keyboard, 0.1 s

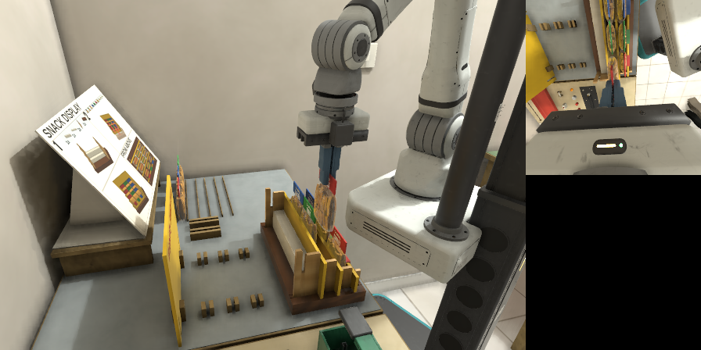R 119 269 527, 0 100 0, 97 0 23, 2. Base. Camera 537, 0 45 89, 100 0 0

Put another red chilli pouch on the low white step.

> f10 s1 x2
